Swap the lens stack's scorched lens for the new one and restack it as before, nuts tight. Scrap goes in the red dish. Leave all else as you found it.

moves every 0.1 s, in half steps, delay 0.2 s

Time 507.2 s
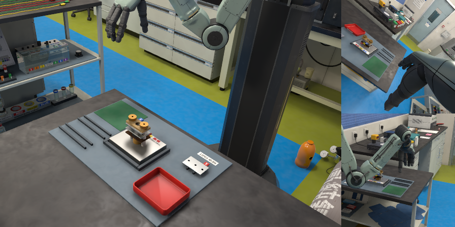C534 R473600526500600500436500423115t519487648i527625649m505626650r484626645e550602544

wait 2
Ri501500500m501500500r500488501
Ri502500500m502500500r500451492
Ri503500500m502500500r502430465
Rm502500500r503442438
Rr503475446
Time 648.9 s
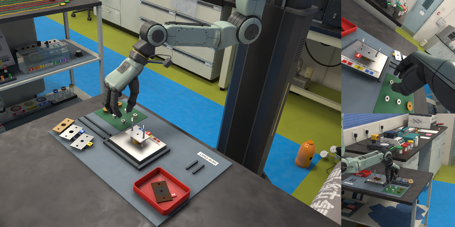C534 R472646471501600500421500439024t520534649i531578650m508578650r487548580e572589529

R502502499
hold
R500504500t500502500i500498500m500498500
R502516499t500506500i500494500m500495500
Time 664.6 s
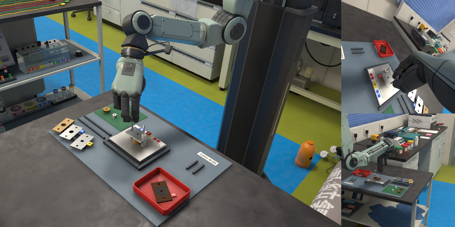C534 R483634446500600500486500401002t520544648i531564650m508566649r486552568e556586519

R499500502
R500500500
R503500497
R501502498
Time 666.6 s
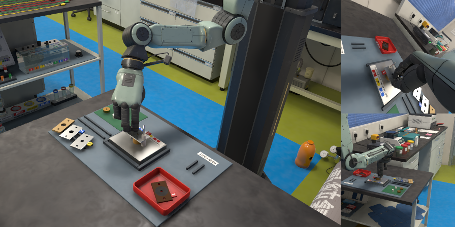C534 R483642446500600500486500401003t520544648i531565650m508567650r487551568e556586520

Rt500499500i500501500m500501500r500500499
hold
Rt500499500i500501500m500501500
Rt500499500i500501500m500501500
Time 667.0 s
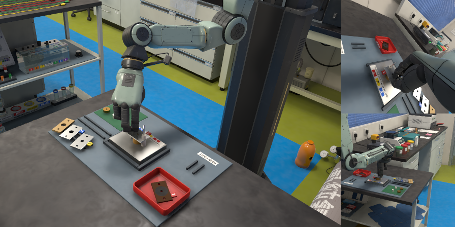C534 R483642446500600500486500401005t520543649i531566650m508568650r487551569e556586520

Rt500497500i500504500m500503500
R500500500t500492500i500510500m500508500r500499503
R500498500t500490500i500516499m500512499r500499506
R500486500t500489500i500519499m500512500r500499506
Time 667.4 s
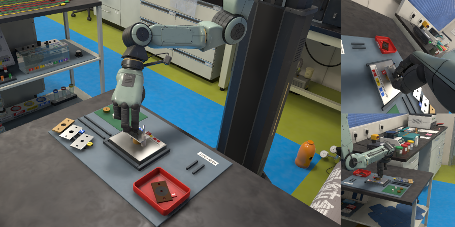C534 R483642446500600500486500401008t519542648i531567650m508569650r487551568e556586520

R500470500t500489500i500512500m500510500r500499506
R500456500t500489500i500508501m500509500r500499505
R500448500t500489500i500507501m500510500r500499504
R500444500t500489500i500508500m500511500
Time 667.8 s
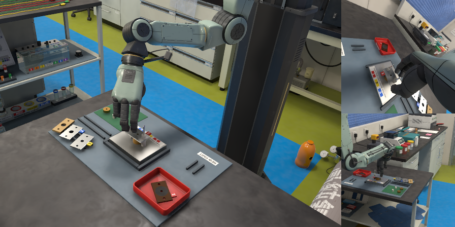C534 R483638446500600500486500401040t519527649i531587649m508585650r487549576e556586520

R496446499t500489500i500510500m500511500
R470462496500506500500t500489500i500510500m500510500
R440480492500512500500t500490500i500509500m500509500
R418502490500516500500t500495500
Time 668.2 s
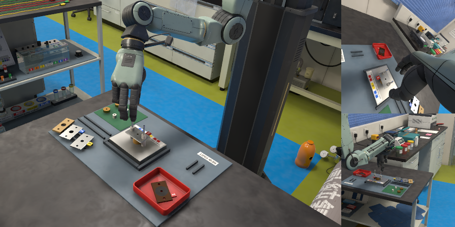C534 R482626446500600500485500401066t519513649i531598650m508599650r487548579e555586519

R406520489500518500500
R406534489500518500500
R409544488501516502500
R421558491501516502500
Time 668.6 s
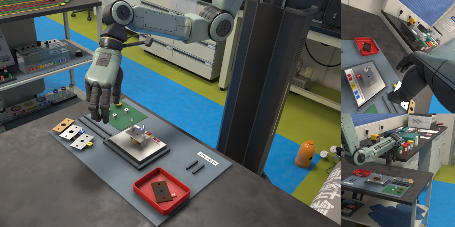C534 R466627444501600500475500403080t519506649i531605650m508606650r487548579e544582514

R436566493499514502500
R457566495499508502500
R477558498499504502500
R491542498
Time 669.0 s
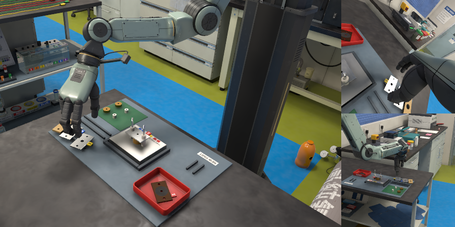C534 R448639442501600500464501407080t519506649i531605650m508606650r487548579e531576509

R500526500
R502512501
hold
hold
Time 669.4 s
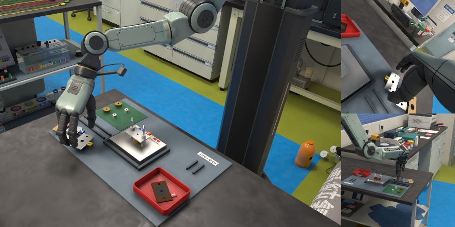C534 R445649441501600500462500407080t519506649i531605650m508606650r487548579e528574508

R499518498t500503500i500498500m500498500
R499532496t500506500i500495500m500495500
R501528498t500506500i500495500
R499516498t500505500i500495500m500495500
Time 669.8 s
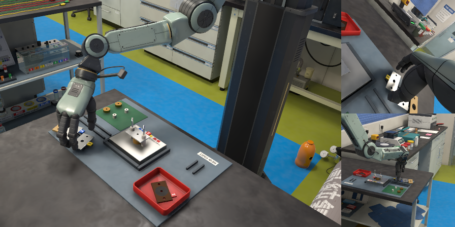C534 R445652441500600500462500407077t519508649i531604650m508605650r487548579e527574508

R500508500t500504500i500495500m500495500
Rt500504500i500495500m500495500
Rt500499500i500499500m500495500
Rt500504500i500499500m500499500
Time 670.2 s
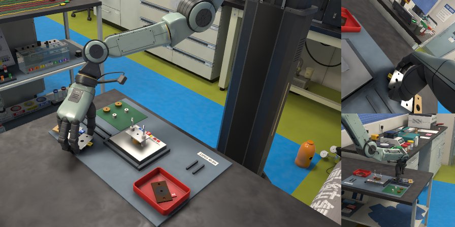C534 R445655441500600500462500407066t519513649i531598650m508598650r487548579e526573507

Rt501510500i500497500m500498500r500501497
Rt501515499i499494500m500496499r500500496
hold
Rt500513499i499492500m500493499r500500497
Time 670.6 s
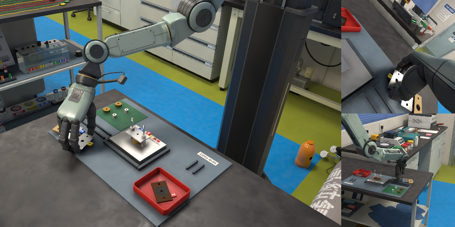C534 R445655441500600500462500407064t519514649i531598650m508598650r487549577e526573507

Ri500492499r500500497
R500498500r500500497
R500488500t501513499r500501497
R502474499r500501497
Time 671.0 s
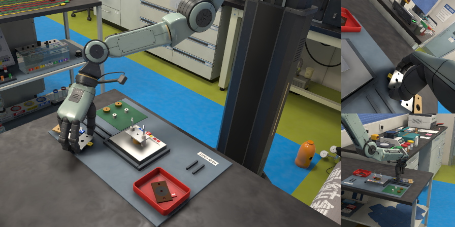C534 R445655441500600500462500407063t519515649i531597650m508597650r487549573e526573507

R508448500500494500500
R521426500500484500500r500501497
R541420499500466500500
R558424500502452499500
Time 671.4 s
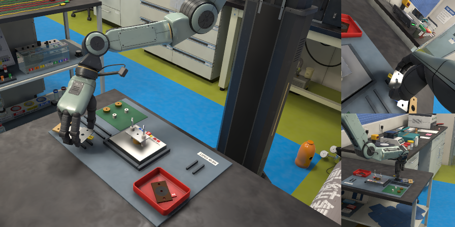C534 R447646441500600500465500406063t519515649i531597650m508597650r487550570e528575508

R571436501502442499500r500501499
R577450499501436498500
R581460498501432498500
R582468498501430498500
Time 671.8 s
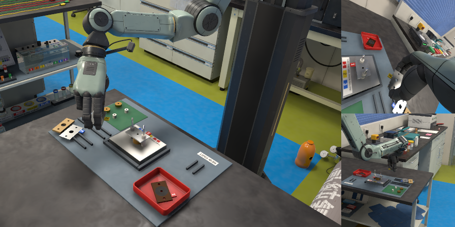C534 R460631441499600500502500400063t519515649i531597650m508597650r487551568e532577509

R585478499501430496500
R582486498501432496500
R568500500501442498500
R552514500501456498500
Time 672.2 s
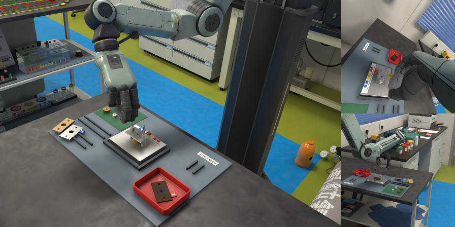C534 R478625441499600500552501415063t519515649i531597650m508597650r487551567e533577507

R529524500499476496500
R510528499499492498500
R500522500
R500514500
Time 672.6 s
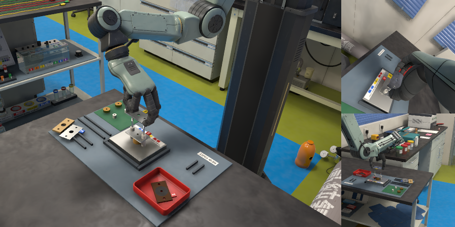C534 R487628441499600500573500431063t519515649i531597650m508597650r487551567e534577504

R500506500
hold
hold
R498502501498500501500
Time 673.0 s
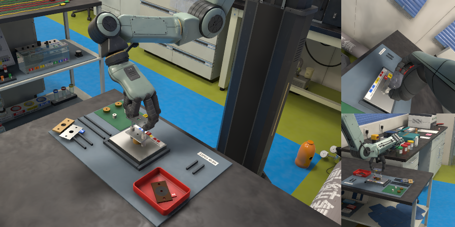C534 R488631441500600500573500432063t519515649i531597650m508597650r487551567e534577504

R498506501
R500508500
R500510500
R500508500
hold
